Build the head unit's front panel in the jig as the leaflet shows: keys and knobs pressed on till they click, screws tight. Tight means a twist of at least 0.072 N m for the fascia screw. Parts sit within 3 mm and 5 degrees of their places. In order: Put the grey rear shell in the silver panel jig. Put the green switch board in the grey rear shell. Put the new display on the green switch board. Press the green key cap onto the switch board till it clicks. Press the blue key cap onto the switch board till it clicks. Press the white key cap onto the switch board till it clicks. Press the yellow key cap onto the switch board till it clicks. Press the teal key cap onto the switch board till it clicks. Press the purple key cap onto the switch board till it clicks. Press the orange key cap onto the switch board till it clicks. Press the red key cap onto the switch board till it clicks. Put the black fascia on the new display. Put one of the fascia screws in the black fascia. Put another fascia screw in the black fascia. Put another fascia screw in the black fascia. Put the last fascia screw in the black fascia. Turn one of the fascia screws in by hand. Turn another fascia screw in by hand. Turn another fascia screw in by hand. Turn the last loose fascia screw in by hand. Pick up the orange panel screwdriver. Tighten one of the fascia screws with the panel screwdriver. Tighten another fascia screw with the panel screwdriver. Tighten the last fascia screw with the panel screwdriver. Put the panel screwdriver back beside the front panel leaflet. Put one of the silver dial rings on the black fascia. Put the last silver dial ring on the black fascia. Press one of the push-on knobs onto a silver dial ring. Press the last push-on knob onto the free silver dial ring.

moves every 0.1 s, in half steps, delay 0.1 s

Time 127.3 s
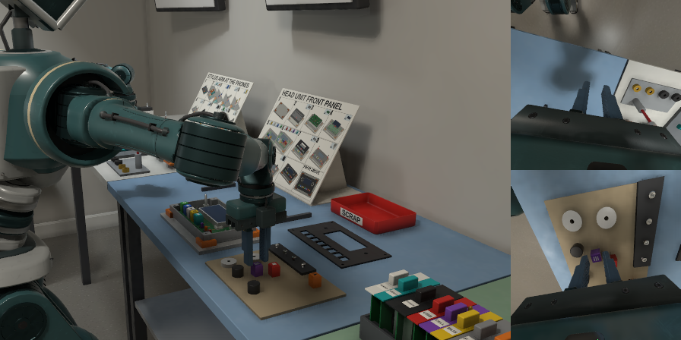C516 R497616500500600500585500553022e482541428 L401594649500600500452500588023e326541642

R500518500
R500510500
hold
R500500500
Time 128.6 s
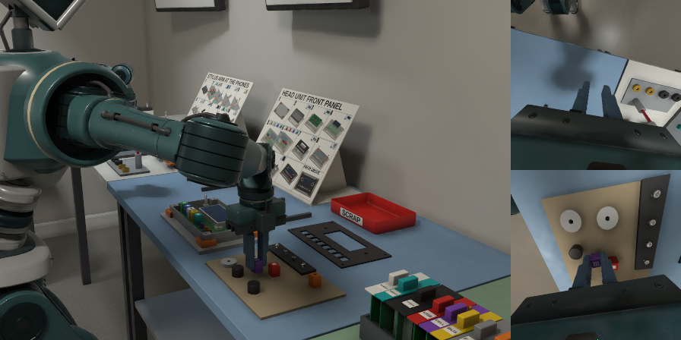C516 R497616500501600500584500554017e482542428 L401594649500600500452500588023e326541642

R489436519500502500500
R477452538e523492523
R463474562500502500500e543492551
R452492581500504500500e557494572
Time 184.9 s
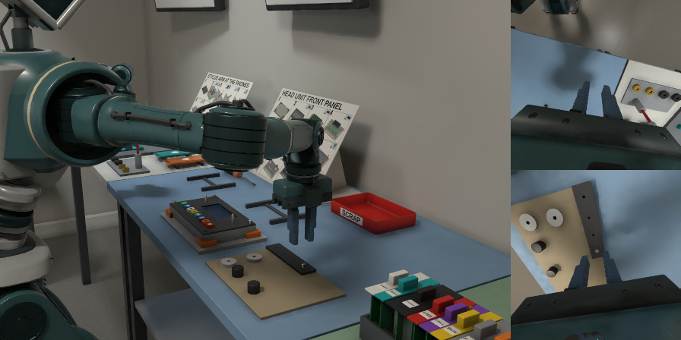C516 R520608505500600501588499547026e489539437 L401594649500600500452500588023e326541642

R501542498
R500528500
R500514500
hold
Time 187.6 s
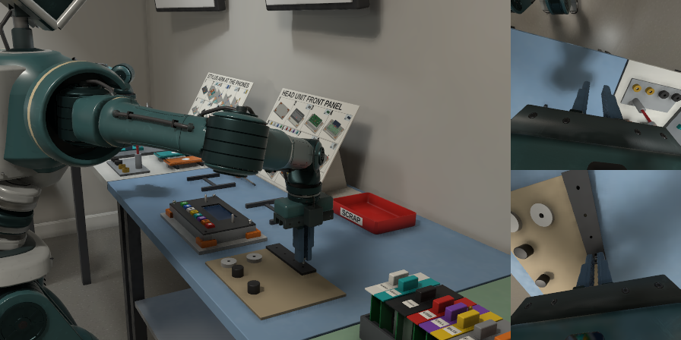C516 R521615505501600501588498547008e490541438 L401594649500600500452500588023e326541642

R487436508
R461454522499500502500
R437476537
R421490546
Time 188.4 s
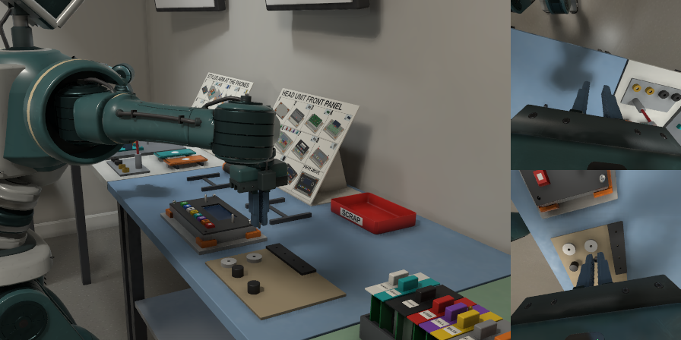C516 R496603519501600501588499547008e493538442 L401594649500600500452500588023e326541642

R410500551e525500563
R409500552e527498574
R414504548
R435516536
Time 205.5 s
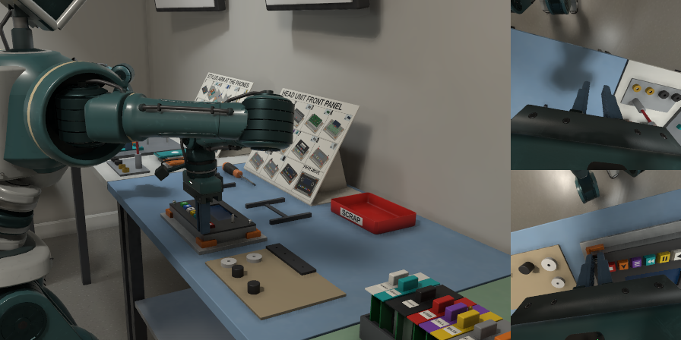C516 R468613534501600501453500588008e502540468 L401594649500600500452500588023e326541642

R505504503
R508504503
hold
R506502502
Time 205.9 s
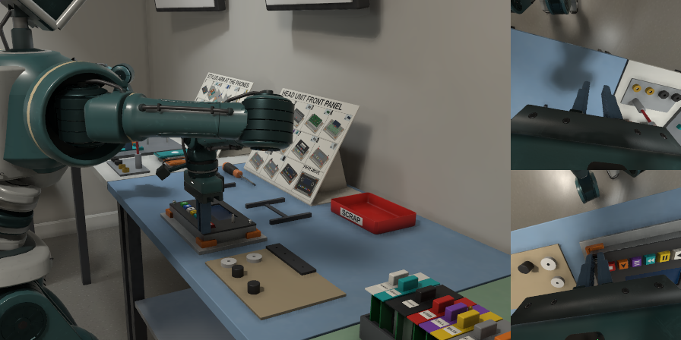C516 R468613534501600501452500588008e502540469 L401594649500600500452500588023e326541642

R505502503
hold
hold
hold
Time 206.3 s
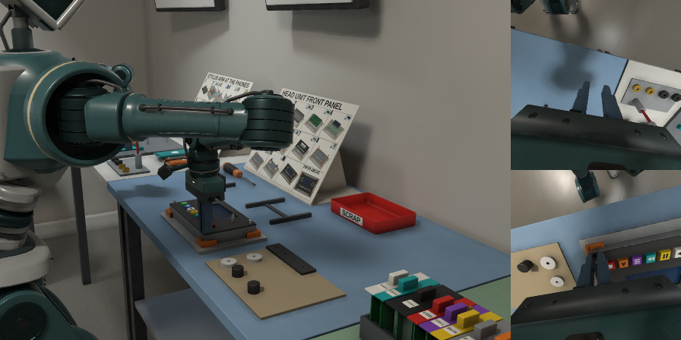C516 R469613534501600501453500588008e502540469 L401594649500600500452500588023e326541642

hold
R498500499
R497496498
R491492496
R484492492
R479496488
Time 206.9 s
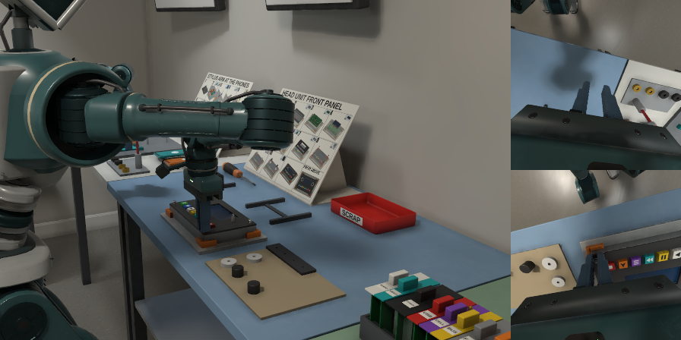C516 R467612534501600501453500588008e502539468 L401594649500600500452500588023e326541642

R476502489
R476508489499500502500
R482516490
R490524493
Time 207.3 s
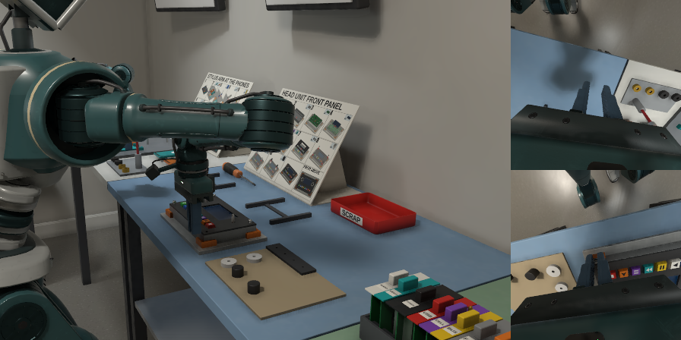C516 R462613531500600501453500588008e502540469 L401594649500600500452500588023e326541642

R495526497
R498524499e500506507
R500518500
R502512501
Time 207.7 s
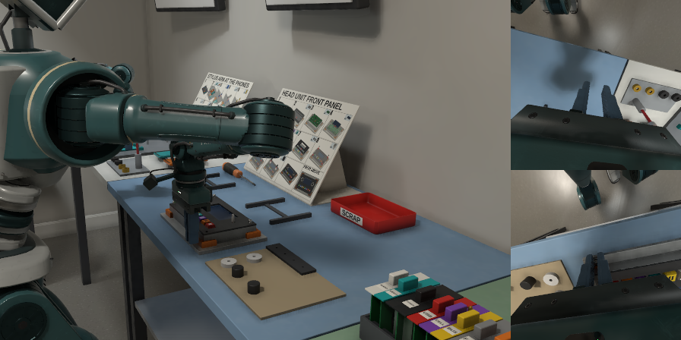C516 R462618531500600500453500588008e502543470 L401594649500600500452500588023e326541642

hold
R502502501
R503500502
R505498503
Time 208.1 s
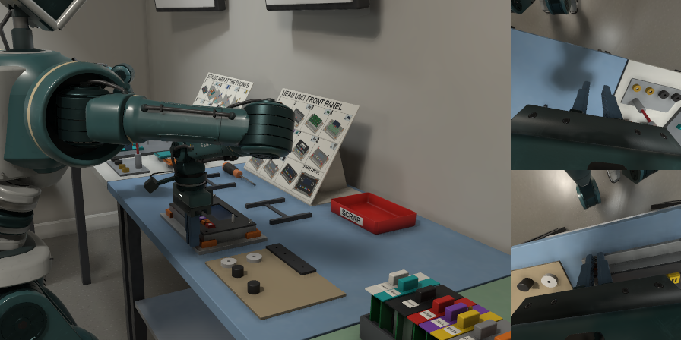C516 R462619531500600500453500588008e502543470 L401594649500600500452500588023e326541642

hold
R503496502
hold
R505496503
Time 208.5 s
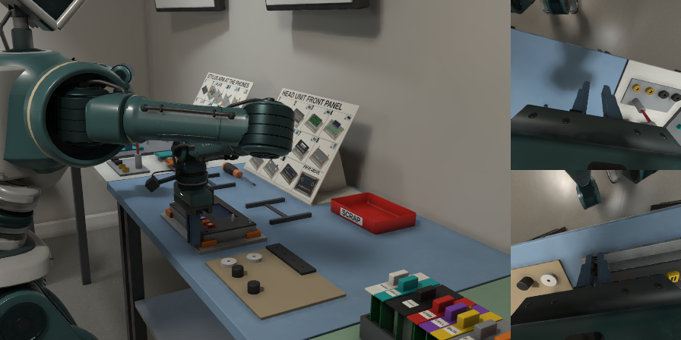C516 R462619531500600500453500588008e502543470 L401594649500600500452500588023e326541642

R505496503
R507496504
hold
hold
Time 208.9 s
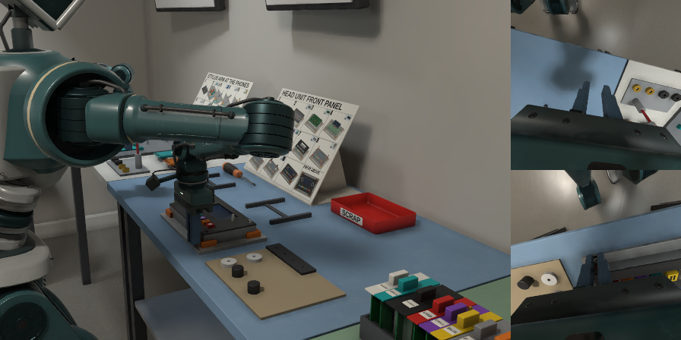C516 R462618531499600500453500588008e502543470 L401594649500600500452500588023e326541642

R505498503
hold
hold
R503498502
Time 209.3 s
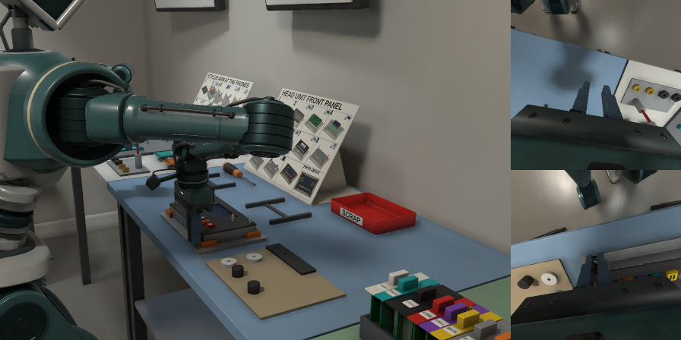C516 R462618531499600500453500588008e502542470 L401594649500600500452500588023e326541642

R502500501
R500502500
R498504499
R498508499
R498508499
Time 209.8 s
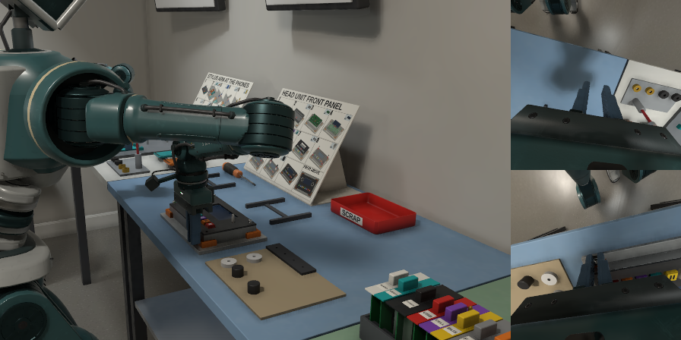C516 R462618531500600501453500588008e502543470 L401594649500600500452500588023e326541642

R500504500
R502500501
R503500502
R505500503
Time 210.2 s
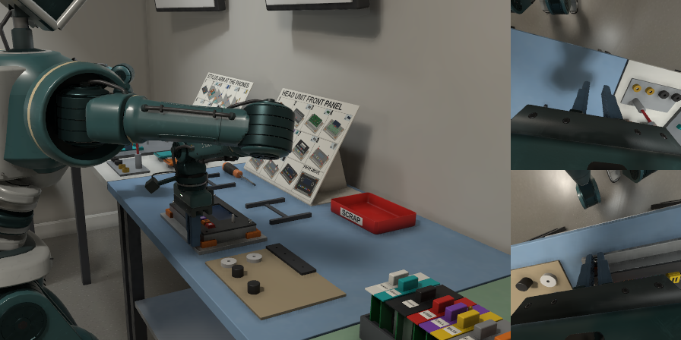C516 R462619531500600501453500588008e502543470 L401594649500600500452500588023e326541642

R508500503
R509498504
R511498505
R511498505
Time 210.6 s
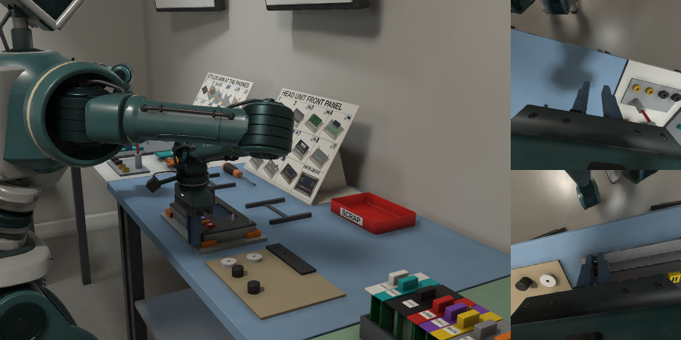C516 R463619531499600500453499588008e502543470 L401594649500600500452500588023e326541642

R511496505
R513496506
R513494506
R514494507
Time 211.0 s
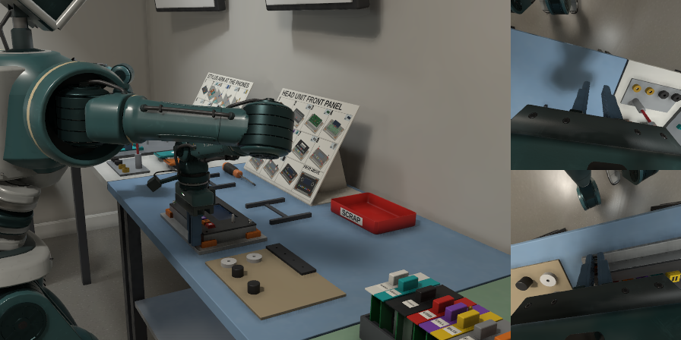C516 R463619531498600500453500588008e502543470 L401594649500600500452500588023e326541642

hold
hold
R515496510
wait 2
R513496509
R512496508
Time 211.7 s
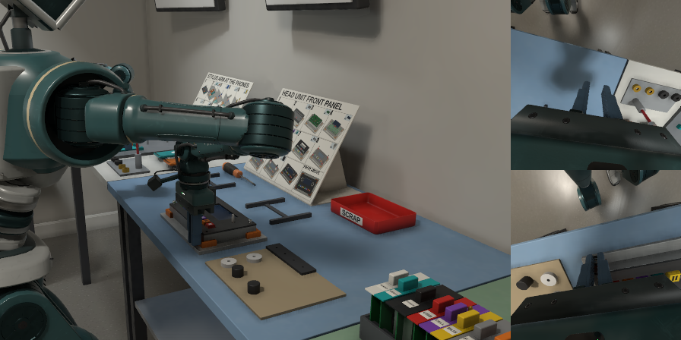C516 R463619531498600499453500588008e502543470 L401594649500600500452500588023e326541642

R508496506
R505498503
R502498501
R498500499
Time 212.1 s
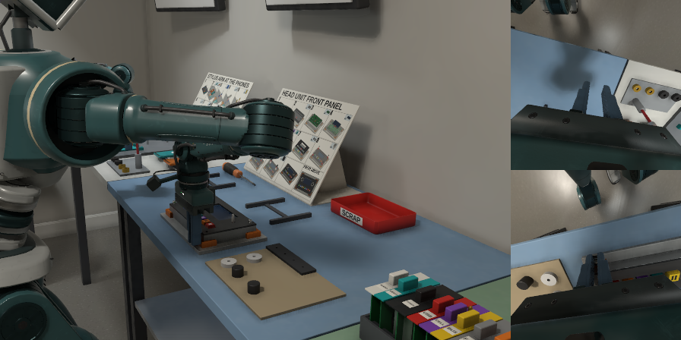C516 R463619531499600500453500588008e502543470 L401594649500600500452500588023e326541642

R496500492501492498500
R495500487500480500500
R498500482500462500500
R503500478500446500500
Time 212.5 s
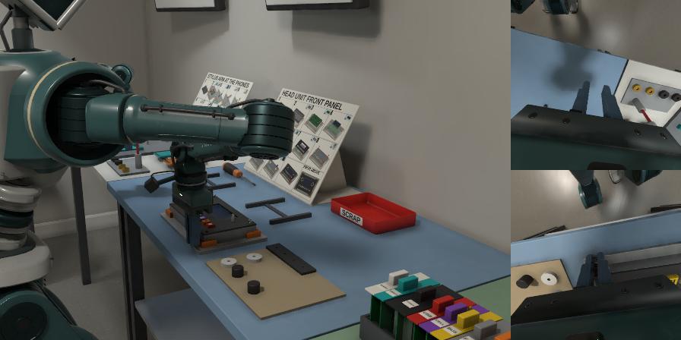C516 R462619530500600501447500585008e501543468 L401594649500600500452500588023e326541642

R508500481500440500500
R509500487500442500500e497486486
R512502493500446500500e498486492
R514502497498452499500e501488496
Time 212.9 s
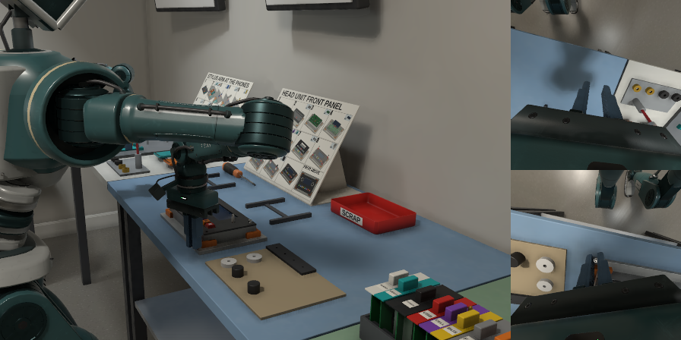C516 R463619526500600501417500556008e501541464 L401594649500600500452500588023e326541642

R511502498500466500500
R508500498500478500500
R506500499500488500500
hold
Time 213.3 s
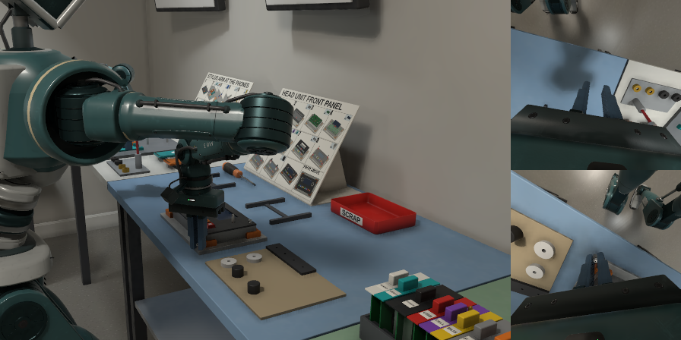C516 R466619525500600501405500531008e500539463 L401594649500600500452500588023e326541642

hold
hold
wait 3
R500500500500498500500
R501500503
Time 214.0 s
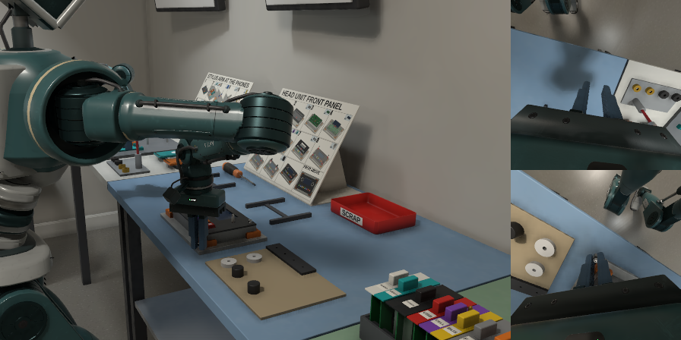C516 R466619525500600501404500529008e500539463 L401594649500600500452500588023e326541642

R502500504
R504500505
R502500504
R501500506
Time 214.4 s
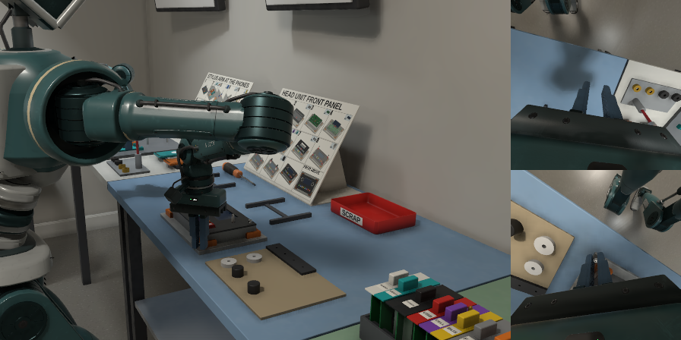C516 R466619526500600500404500529008e501539463 L401594649500600500452500588023e326541642

R503498507
R503498509501500498500
R503498509
R503498509
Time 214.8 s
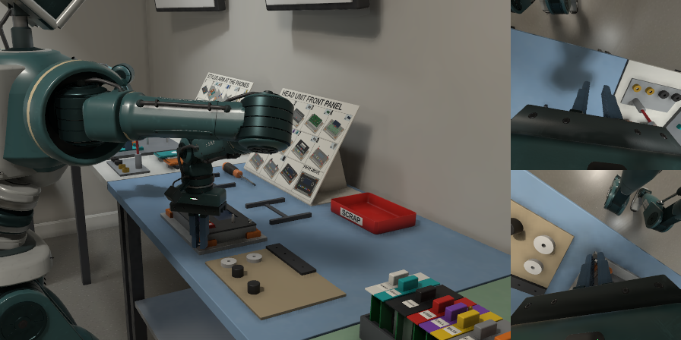C516 R466619527500600500404500529008e501539464 L401594649500600500453500588023e326541642

R503498509
R505496511
hold
R505496513
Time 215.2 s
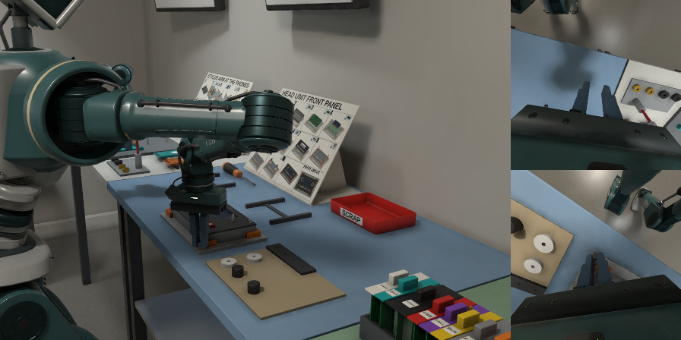C516 R466619527500600499404500529008e501539465 L401594649500600500453500588023e326541642

hold
R505496513
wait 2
R504496512
R503496509
R501498506
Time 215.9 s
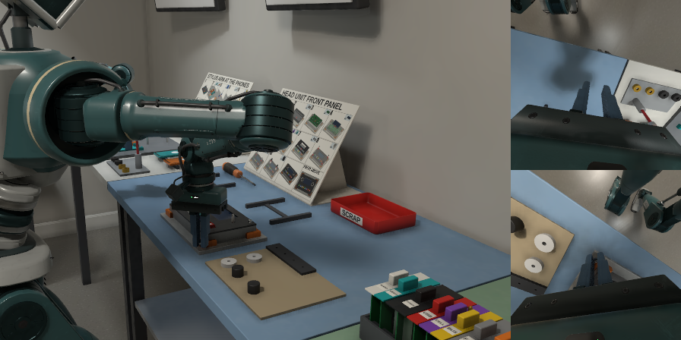C516 R466619527500600498404501529008e501539466 L401594649500600500452500588023e326541642

R499498502
R498496496
R497492493
R497482493
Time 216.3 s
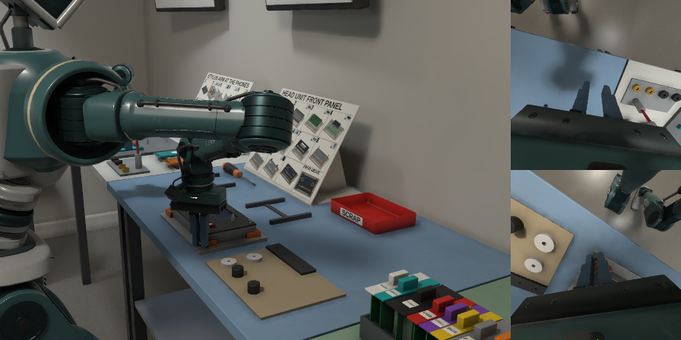C516 R466618527501600500404501529008e501539464 L401594649500600500452500588023e326541642

R498472496
R500468500
R502468504
R504478515
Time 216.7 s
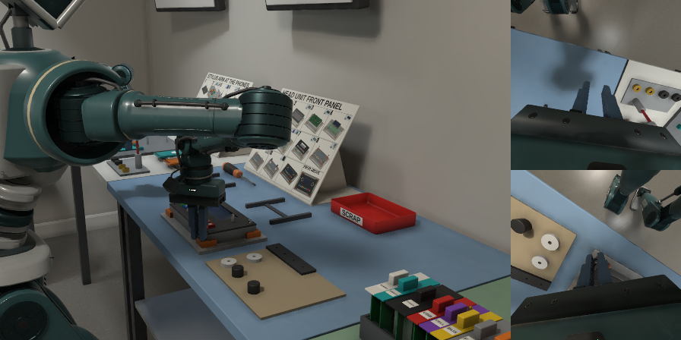C516 R466613526501600501404501529008e500537462 L401594649500600500452500588023e326541642

R508490524
R512500529
R512502529
R508502524
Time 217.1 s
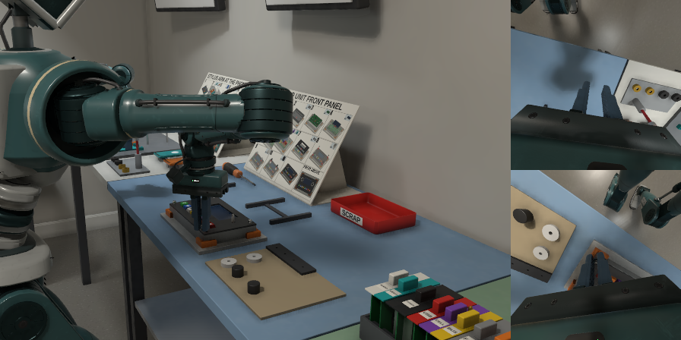C516 R468610530501600500404501529008e501535465 L401594649500600500452500588023e326541642

R504500515
R503500507
hold
R502500501
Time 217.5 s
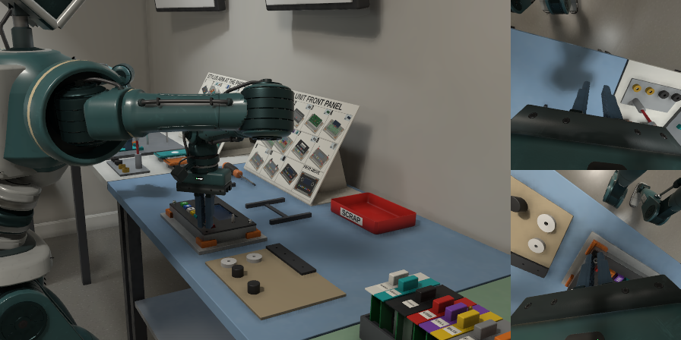C516 R469610534501600500404501529008e502535469 L401594649500600500452500588023e326541642

hold
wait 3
R500502500
R500506500
R498510499500502500500
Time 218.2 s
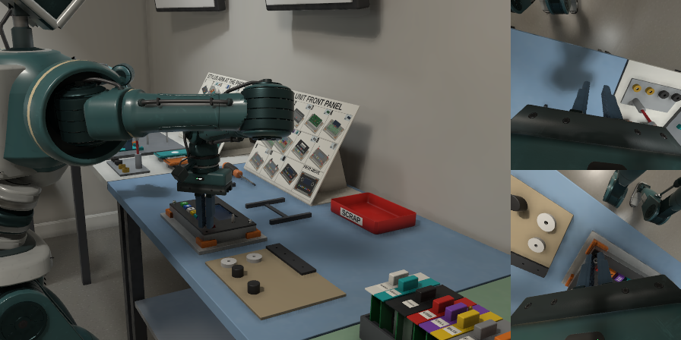C516 R469611534501600501404501529008e502535469 L401594649500600500452500588023e326541642

R498510499
R500508500
R500506500
R500504500
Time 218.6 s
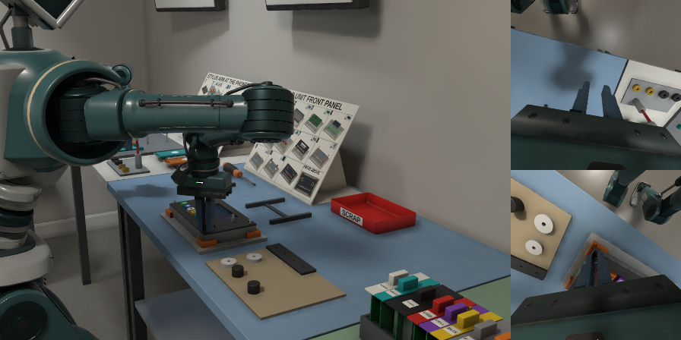C516 R469612534501600501404501530008e502536469 L401594649500600500452500588023e326541642

R500506500
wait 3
R499504497
hold
R499504497499500502500
hold
R499500497
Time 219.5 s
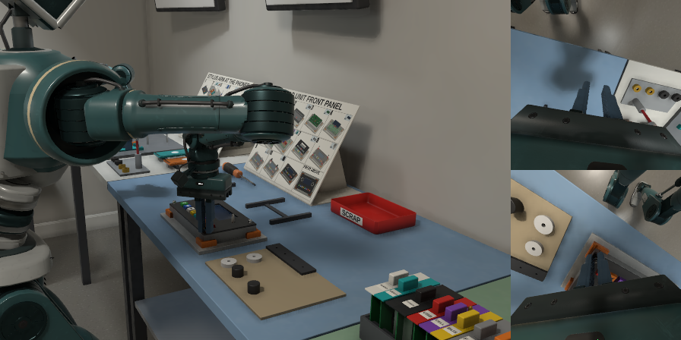C516 R469613534501600500404500530008e502537469 L401594649500600500452500588023e326541642

hold
R500500500
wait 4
R501502503
Re500494507
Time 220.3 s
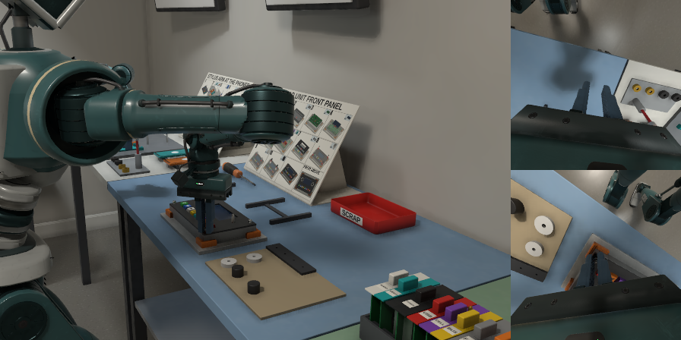C516 R469613533500600500404500530008e502537469 L401594649500600500452500588023e326541642

R501502503
R502500504
R501500506
R503500507
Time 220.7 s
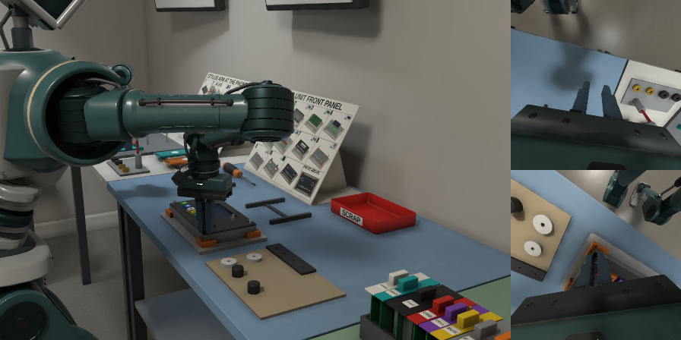C516 R469613534500600500404500530008e502536470 L401594649500600500452500588023e326541642

hold
R504500505
R503500507
hold
R506500506
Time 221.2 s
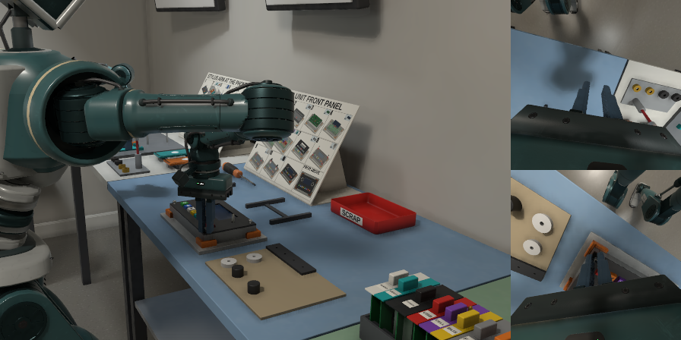C516 R469613534500600500404500529008e502536470 L401594649500600500453500588023e326541642

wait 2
R504500505
hold
R502500504
R503500502
R502500501
R502500501501500498514
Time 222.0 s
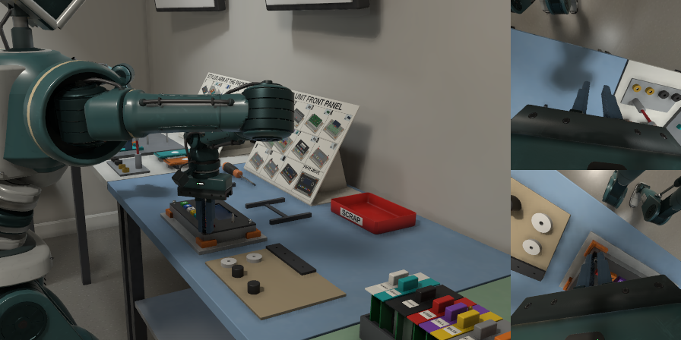C516 R469613535500600500404500529008e502536470 L401594649500600500452500588023e326541642

R502500501501500498506
R500500500500500500500
hold
hold
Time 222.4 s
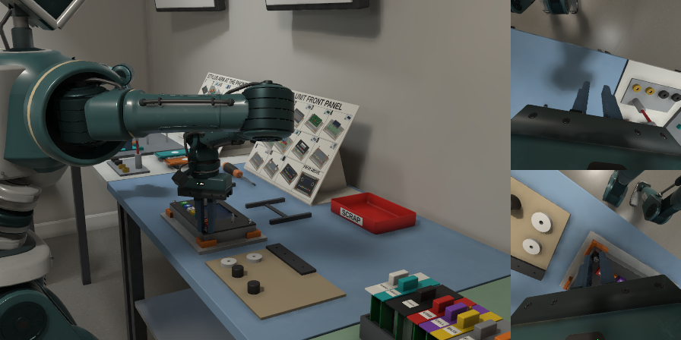C516 R469613535501600500404500530014e502536470 L401594649500600500452500588023e326541642

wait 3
R500496500 L515502488500490500495
R500490500500496500504 L532506474500476500500
R500482500500482500500 L556510456500460500500
R499478502500468500500 L575512439500446500500
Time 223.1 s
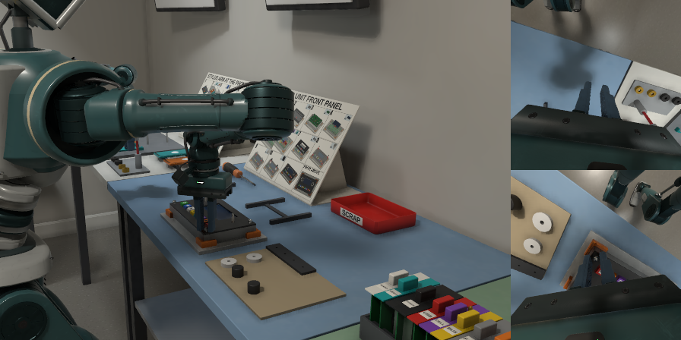C516 R469612535501600500404500528018e502536470 L404594646500600500445500584018e329542643

R501480503500464500500 L585512432500438500500
R502488501500470500500 L587514431500436500500
R500494500500484500500 L586514433501436498500e601512503
R498498499500494500500 L586514430501434498500e603508497
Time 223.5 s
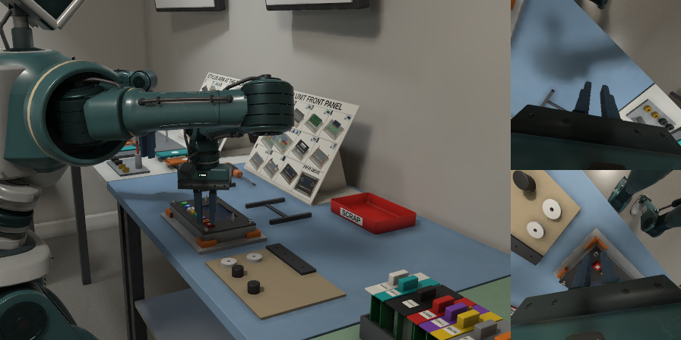C516 R469608535501600500400501506018e502534470 L422597633500600500415500553018e348545646

L586512430501436498500e603510490
L586514430500436500500e600514483
L587514431500436500500e602512474
L587514431501434498500
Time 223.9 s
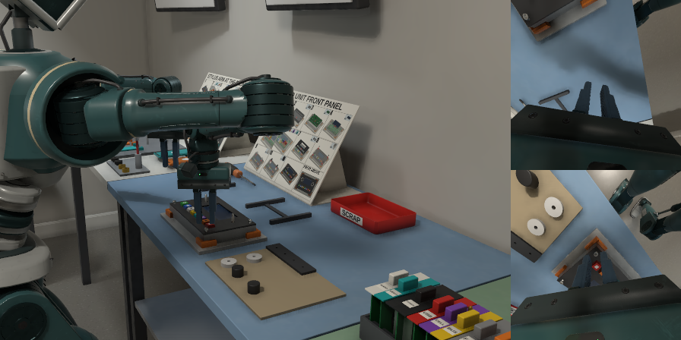C516 R469608535501600500400501503018e502534470 L440600617500600500400500508018e370547644

L589514429501434498500
L585514432501436498500
L578518437501442498500
L567520446499450497500
